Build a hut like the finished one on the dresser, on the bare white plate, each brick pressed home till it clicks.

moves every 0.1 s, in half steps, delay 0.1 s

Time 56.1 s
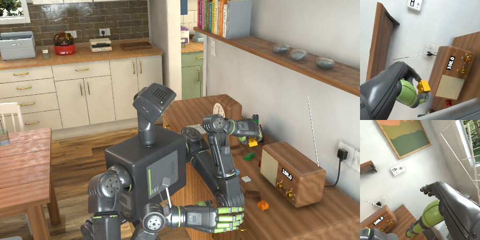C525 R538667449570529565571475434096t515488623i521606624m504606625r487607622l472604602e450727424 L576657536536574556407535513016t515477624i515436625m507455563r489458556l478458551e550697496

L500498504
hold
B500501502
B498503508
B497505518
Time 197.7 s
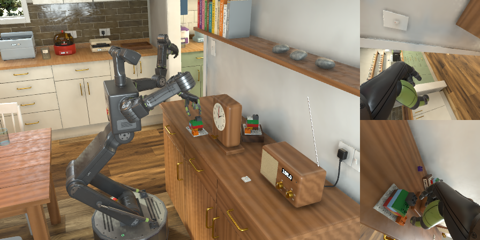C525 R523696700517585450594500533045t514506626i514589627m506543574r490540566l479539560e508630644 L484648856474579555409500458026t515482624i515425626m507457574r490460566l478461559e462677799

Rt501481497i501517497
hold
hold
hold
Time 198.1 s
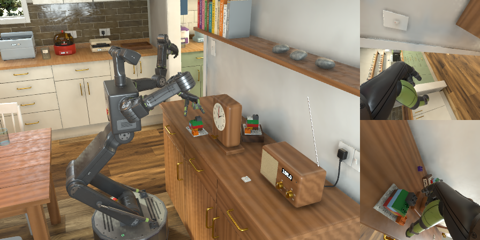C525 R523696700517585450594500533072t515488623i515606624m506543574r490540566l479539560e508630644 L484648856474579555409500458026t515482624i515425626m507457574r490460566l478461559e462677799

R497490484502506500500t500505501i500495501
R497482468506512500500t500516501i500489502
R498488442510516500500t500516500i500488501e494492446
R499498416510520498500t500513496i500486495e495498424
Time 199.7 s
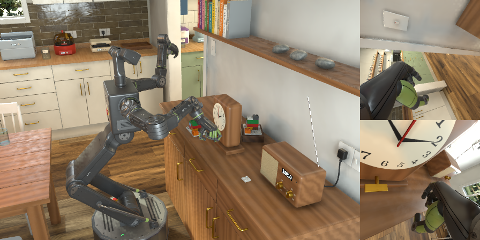C525 R543704614498599488589497455027t516518606i516576607m506543574r490540566l478539559e474663570 L484648856474579555409500458026t515482624i515425626m507457574r490460566l478461559e462677799

R553520380516532493500
R557520384514534493500
R564518389510536496500
R572516397508538498500
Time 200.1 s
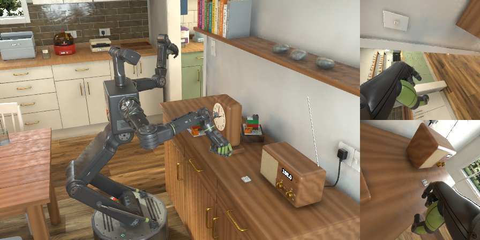C525 R555709588499600499575500434027t516517606i516576607m506543574r490540566l479539559e469667568 L484648856474579556409500458026t515482624i515425626m507457574r490460566l478461559e462677799

R578512409504540498500
R581512419500540498500
R575512435498536498500
R564514453496532498500
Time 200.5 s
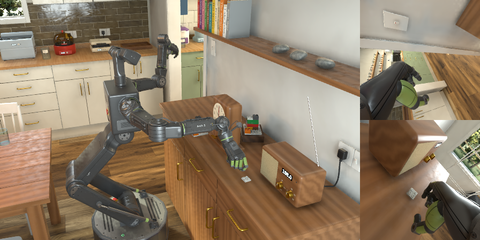C525 R572714569499600502553502415027t516517606i516576607m506543574r490540566l479539559e483661575 L485648856474579556409500458026t515482624i515425626m507457574r490460566l478461559e462677799

R545520472496526498500
R529522487498518496500
R514514497498510496500
hold
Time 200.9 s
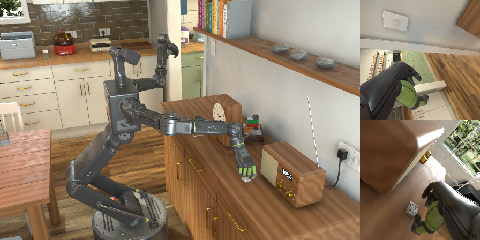C525 R579718564500600500540500408027t516517606i516576607m506543574r490540566l479539559e492660583 L485648856474579556409500458026t515482624i515425626m507457574r490460566l478461559e462677799

hold
hold
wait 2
R498496504
hold
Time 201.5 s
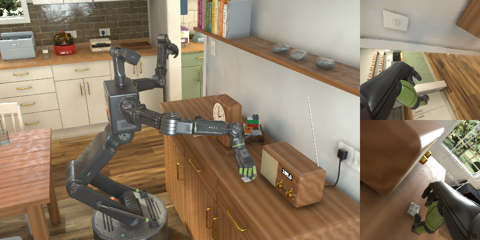C525 R579718565500600500540500408027t516517606i516576607m506543574r490540566l479539559e492660583 L485648856474579556409500458026t515482624i515425626m507457574r490460566l478461559e462677799

R498494504
hold
hold
hold
R496510504
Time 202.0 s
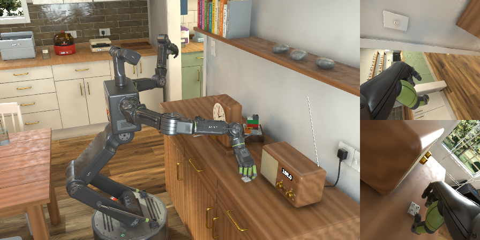C525 R579718565500600500540500408027t516517606i516576607m506543574r490540566l479539559e492660583 L485648856474579556409500458026t515482624i515425626m507457574r490460566l478461559e462677799

R494524508502500502500
R494524508
R496518506500498500500
R498512504
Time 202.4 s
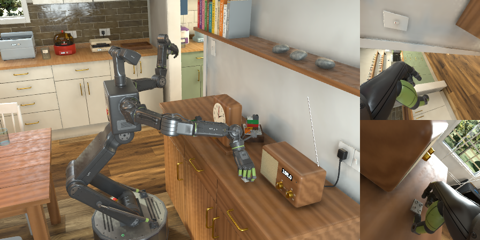C525 R579723566499600501540501408027t516517606i516576607m506543574r490540566l479539559e492662583 L485648856474579556409500458026t515482624i515425626m507457574r490460566l478461559e462677799

R498508500
R498504500
R498502502
R498500502
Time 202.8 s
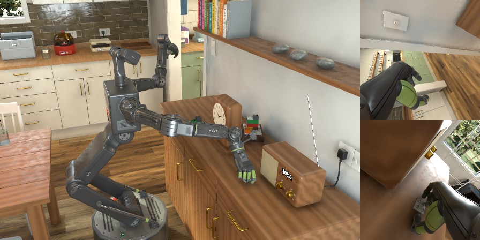C525 R579725566500600500541501409028t516517606i516576607m506543574r490540566l479539559e493662583 L485648856474579556409500458026t515482624i515425626m507457574r490460566l478461559e462677799

Ri500500501
hold
hold
Rt501505500i501495501
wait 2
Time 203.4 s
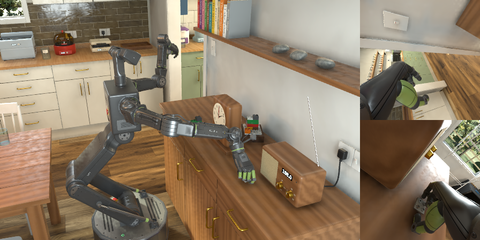C525 R579725566500600500541500409023t516521606i517573608m506543574r490540566l479539559e493662583 L484648856474579556409500458026t515482624i515425626m507457574r490460566l478461559e462677799

Ri500495500
Rt500501500i500495500
Rt500499500i500495500
Rt500496500i501495500
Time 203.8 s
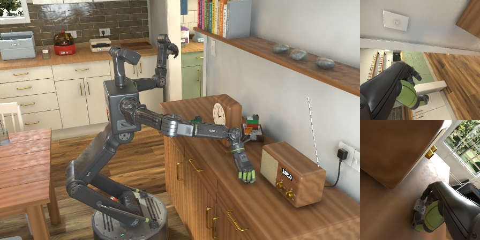C525 R579725567500600500541500409018t517523606i517568607m506543574r490540566l479539559e493662583 L485648856474579556409500458026t515482624i515425626m507457574r490460566l478461559e462677799

hold
Ri501496501
Ri500496501
R496500500i500496501
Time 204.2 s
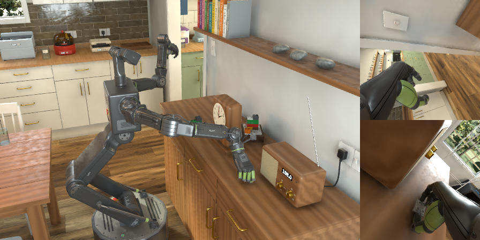C525 R579725567500600500541500409020t517519606i518564608m506543574r490540566l479539559e493662583 L484648856474579556409500458026t515482624i515425626m507457574r490460566l478461559e462677799

Ri500498500
Rt500503499i500499499m500500499
R498500500t500505499i500497498m500500497r500500497l500500497
Ri500497499l501500497
Rm500500497r500500497
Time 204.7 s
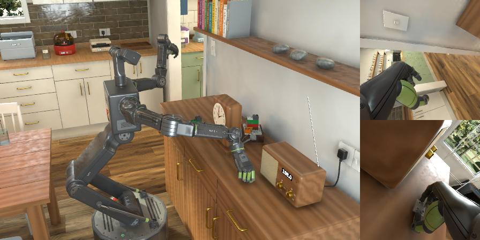C525 R579725567500600500541500409018t517521606i518563607m506543572r490540564l479539557e493662583 L484648856474579556409500458026t515482624i515425626m507457574r490460566l478461559e462677799

Rm500500497r500500497l501501498
Rm500500497l500500498
Rm500500497r500500497l500500498
R494492502m500500497r500500497l500500498
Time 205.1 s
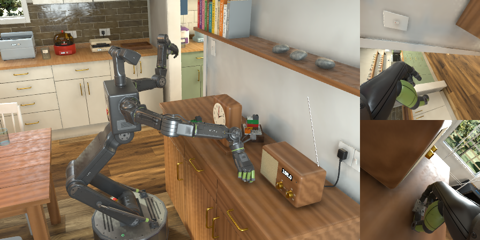C525 R579725567500600500541500409017t517521607i518564608m506543568r490540561l479540555e493662583 L484648856474579556409500458026t515482624i515425626m507457574r490460566l478461559e462677799

R488480504
R475468513504500498500i501495498m500501498r500501498l500501498
R453466530508498496500
R434468547510498496500
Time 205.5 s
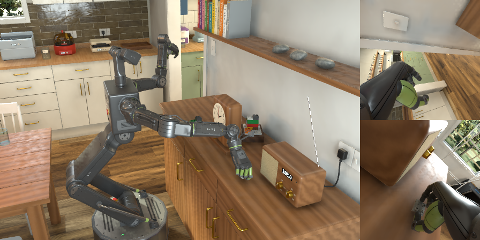C525 R574720570501600503541502409018t517522607i518564608m506544566r490541558l478540552e486662578 L485648855474579556409500458026t515482624i515425626m507457574r490460566l478461559e462677799

R420474561512498496500t499502499m500500499r499501499l500501500
R417482569514496495500
R419484573514496495500
R423484577512496498500
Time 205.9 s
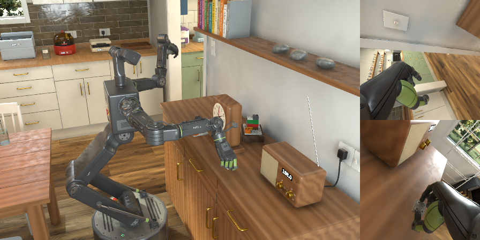C525 R557716585505599512544508410018t517522607i518564608m506544565r490542557l478541552e473666569 L484648856474579556409500458026t515482624i515425626m507457574r490460566l478461559e462677799

R427482581510496500500
R433482587510496500500
R438480591508498502500
R444478592506498502500
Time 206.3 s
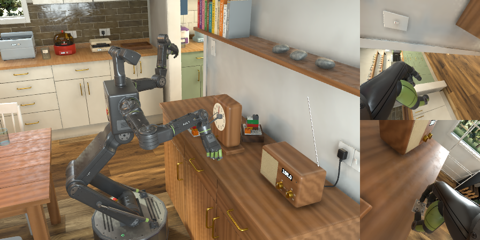C525 R542712603506598518546513412018t516522607i518564608m506544565r490542557l478541552e469668568 L484648856474579556409500458026t515482624i515425626m507457574r490460566l478461559e462677799

R450478596506498504500
R456478598506498504500e543468524
R462480602504498504500e555460530
R466482603504498504500e566450545
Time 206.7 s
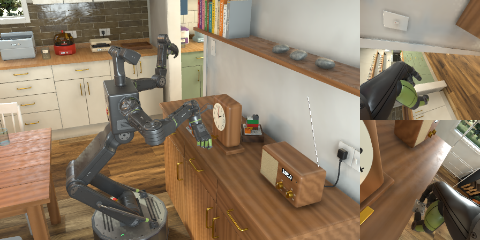C525 R533708625505597522547517413018t516522607i518564608m506544565r490542557l478541552e477662572 L485648856474579556409500458026t515482624i515425626m507457574r490460566l478461559e462677799

R470484603502498506500e570448553
R474484605502500506500
R476486607502500506500
R478486607498500506500
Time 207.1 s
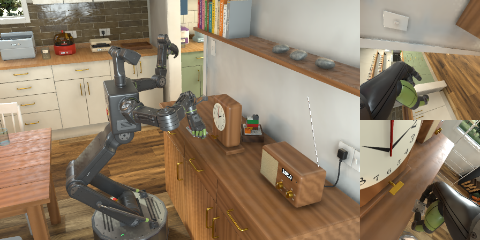C525 R527705648501597523547520414018t516522607i518564608m506544565r490542557l478541552e494651586 L485648856474579556409500458026t515482624i515425626m507457574r490460566l478461559e462677799

R480484607496502504500e568448605
R482484609494504504500e555432620
R484480607490506504500e535414635
R486476605486508503500e518414643
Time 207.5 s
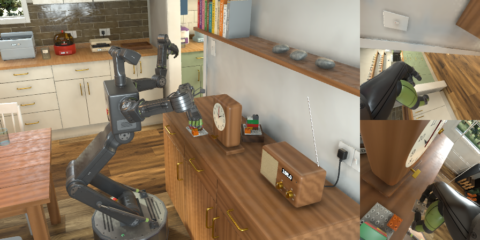C525 R524702672498599517543516411018t516522607i518564608m506544565r489542557l478541552e506636613 L485648856474579556409500458026t515482624i515425626m507457574r490460566l478461559e462677799

R486474601484510501500e502426648
R488480591484510501500e492448638
R489488577484510499500e483464623
R492500554488508498500e484480597
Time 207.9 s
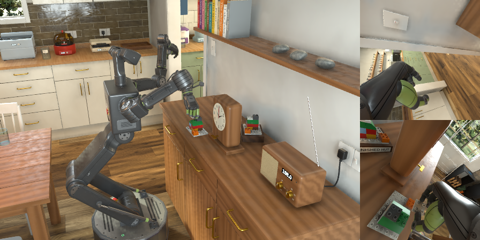C525 R521698692499600504536504407018t516522607i518564608m506544565r490542557l478541552e504623643 L484648856474579555409500458026t515482624i515425626m507457574r490460566l478461559e462677800

R495510532492506500500e492496560
R499514514
R500508502500500500500
hold
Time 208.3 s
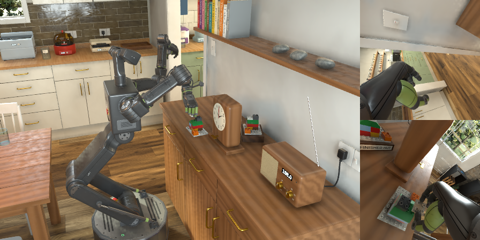C525 R521701697499600500533501406018t516522607i518564608m506544565r489542557l478541552e504623652 L484648856474579555409500458026t515482624i515425626m507457574r490460566l478461559e462677799

hold
hold
hold
hold
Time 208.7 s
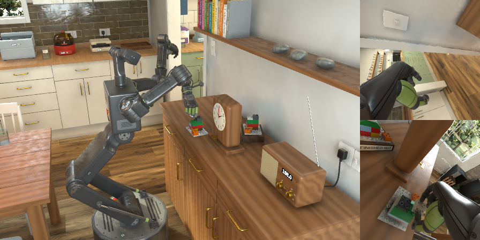C525 R521700697499600500533501406018t516522607i518564608m506544565r490542557l478541552e504623651 L484648856474579555409500458026t515482624i515425626m507457574r490460566l478461559e462677799

R500500494
hold
hold
hold
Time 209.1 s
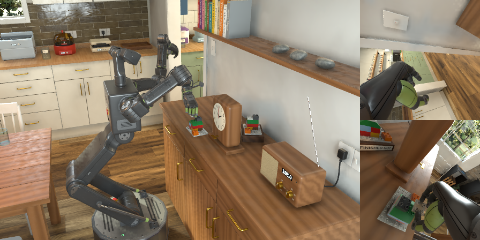C525 R521701696499600501534501406018t516522607i518564608m506544565r489542557l478541552e504623651 L484648856474579555409500458026t515482624i515425626m507457574r490460566l478461559e462677799

R498502500510502492500
R500508502517502483500
R500516498514502487500
R500524496
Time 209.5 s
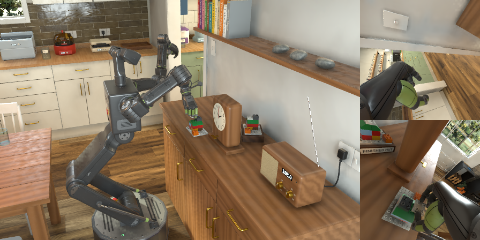C525 R521703697507599509533506406018t516522607i518564608m506544565r489542557l478541552e504623649 L484648856474579555409500458026t515482624i515425626m507457574r490460566l478461559e462677799

R500524498
R500518500
R498510498
hold
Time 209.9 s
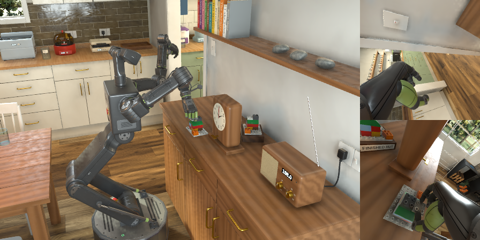C525 R521707697507599509532506406018t516522607i518564608m506544565r490542557l478541552e505625650 L484648856474579555409500458026t515482624i515425626m507457574r490460566l478461559e462677799

hold
hold
R502498498502500500500
R502500498504500500500
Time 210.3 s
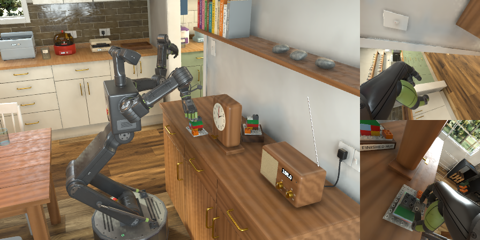C525 R522707697507599509532507406018t516522607i518564608m506544565r489542557l478541552e505625649 L484648856474579555409500458026t515482624i515425626m507457574r490460566l478461559e462677799

R500502496
R500502496
R500504498
hold
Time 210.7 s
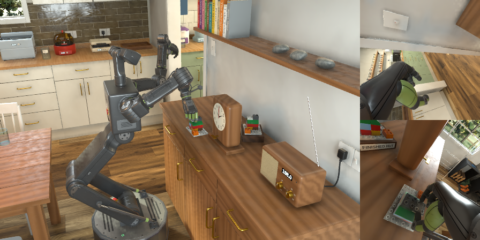C525 R522708697507599511532508406018t516522607i518564608m506544565r489542557l478541552e506625649 L484648856474579555409500458026t515482624i515425626m507457574r490460566l478461559e462677799

R498502498
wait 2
R498498498
R498494498
R498494498498500498500
hold
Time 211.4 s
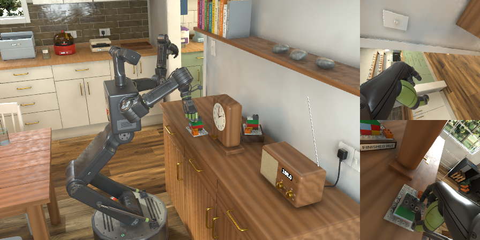C525 R522707697507599510532508406018t516522607i518564608m506544565r489542557l478541552e505625649 L484648856474579555409500458026t515482624i515425626m507457574r490460566l478461559e462677799

R500500498
R500502498
R498504498
R498504498
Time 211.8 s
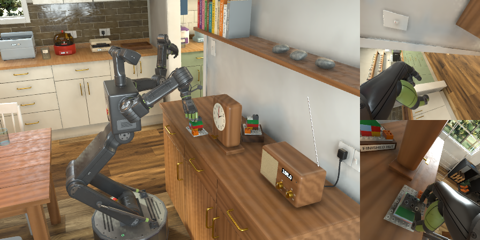C525 R522708697508599510532507406018t516522607i518564608m506544565r489542557l478541552e505625650 L484648856474579555409500458026t515482624i515425626m507457574r490460566l478461559e462677799

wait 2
Rt499501499i500497499
R500498498t499500500i500499500
Rt500498500i500502500
R498496498t498496500i500505500
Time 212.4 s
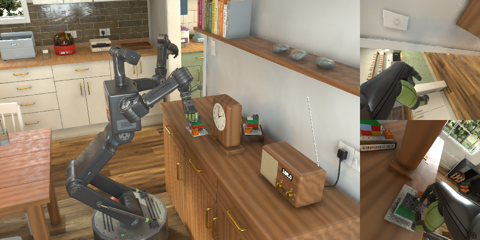C525 R522708697508599510532507406018t516521607i518564608m506544565r489542557l478541552e506625650 L484648856474579555409500458026t515482624i515425626m507457574r490460566l478461559e462677799

R498490498t499491503i499514499m500500502r500500502l500500502
R498482500t500495500i499511499m500499506l501498503
R493480514t501500499m500499507r500499506l500499503
R487484531m500500506l501498504
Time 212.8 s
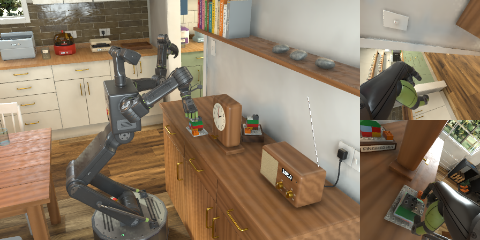C525 R522706698508599510532507406030t515515608i517576607m506543568r490542559l478540554e505624650 L484648856474579555409500458026t515482624i515425626m507457574r490460566l478461559e462677799

R487494537m500500504r500499505
R489504530l501499503
R493512516
R496516502502500500500r500500501l500500502
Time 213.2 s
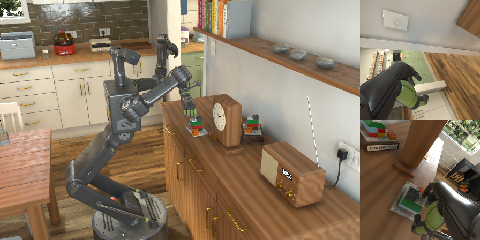C525 R519705705508599509532506406028t516517607i517577607m506543574r490540565l479539558e504626657 L484648856474579555409500458026t515482624i515425626m507457574r490460566l478461559e462677799

R498518496504500502500
R498520496504500502500i499500501e504506500
R498522498504500502500i499500502e504506502
R498528498i499501503
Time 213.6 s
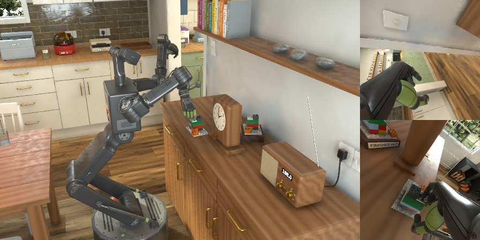C525 R519708705508599511532507406027t516517607i517575605m506543574r490540566l478539560e505626657 L484648856474579556409500458026t515482624i515425626m507457574r490460566l478461559e462677799

R498528498504500504500i499501504
R498522496i499502505
R498494494504500504500
R500470494500500502500i498503506
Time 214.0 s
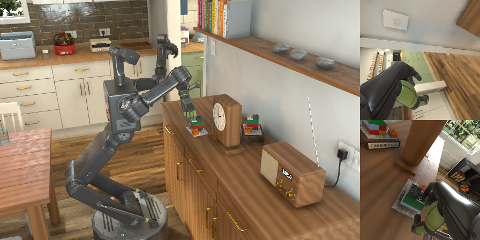C525 R519708705508599509533506406027t516517607i517575606m506543574r490540566l478539560e504626657 L484648856474579555409500458026t515482624i515425626m507457574r490460566l478461559e462677799

R500468494
Ri500500499
Ri500499497
hold
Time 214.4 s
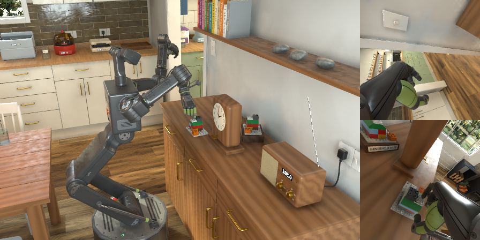C525 R519703704508599509532506406028t516517607i516577610m506543574r490540566l478539560e504624656 L484648856474579555409500458026t515482624i515425626m507457574r490460566l478461559e462677799

R500494498t499495505i499506506
R498478494t500491513i499512516
R493462486500498502500t501489515
R483458477498494506500t500493511
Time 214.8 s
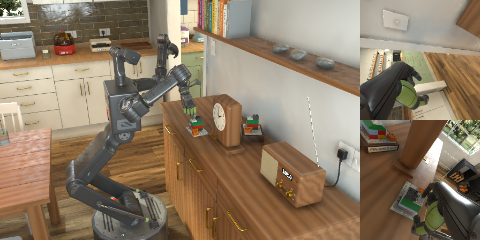C525 R519700704507599510533507406039t516511615i514587620m506543574r490540566l478539560e503622653 L484648856474579555409500458026t515482624i515425626m507457574r490460566l478461559e462677799

R473460467496492506500
R460460460498494504500e476464463
R450456454t499498501e454444464
R440458454500502500500e435432471
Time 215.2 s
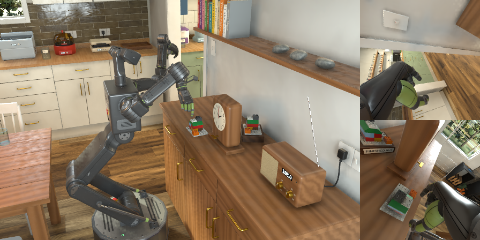C525 R512692697503600508537507407045t516506623i515589624m506543574r490540566l478539560e497613645 L484648856474579555409500458026t515482624i515425626m507457574r490460566l478461559e462677799

R434462457502506496500e439442472
R443468464502508494500e457464474
R457478474502506496500
R477488485500504498500
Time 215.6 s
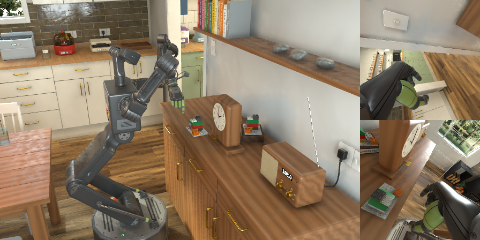C525 R499684689507599509533506406047t515504624i515589624m506543574r490540566l478539560e486604639 L484648856474579555409500458026t515482624i515425626m507457574r490460566l478461559e462677799

hold
hold
hold
R498500496
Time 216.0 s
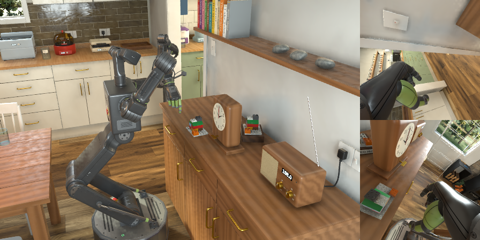C525 R498683688508599509532506406047t515504624i515589624m506543574r490540566l478539560e485604639 L485648856474579555409500458026t515482624i515425626m507457574r490460566l478461559e462677799

hold
hold
hold
hold
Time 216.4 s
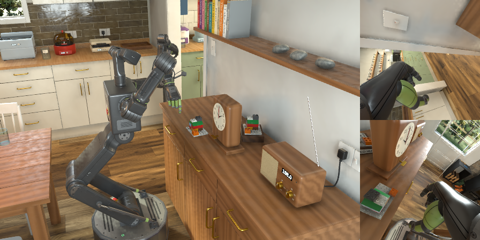C525 R498683688508599509532506406047t515504624i515589624m506543574r490540566l478539560e486604639 L484648856474579555409500458026t515482624i515425626m507457574r490460566l478461559e462677799

hold
hold
hold
hold
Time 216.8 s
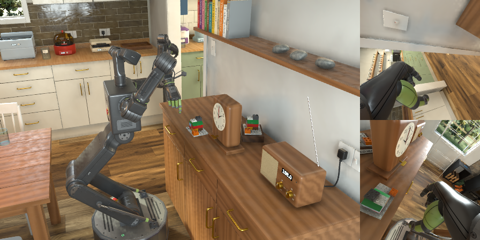C525 R498683688508599509532506406047t515504624i515589624m506543574r490540566l478539560e486604639 L484648856474579555409500458026t515482624i515425626m507457574r490460566l478461559e462677799

hold
hold
hold
hold
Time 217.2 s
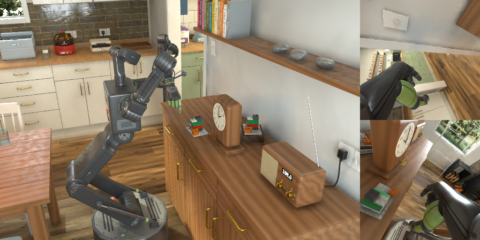C525 R498683688508599509532506406047t515504624i515589624m506543574r490540566l478539560e486604639 L484648856474579555409500458026t515482624i515425626m507457574r490460566l478461559e462677799

done
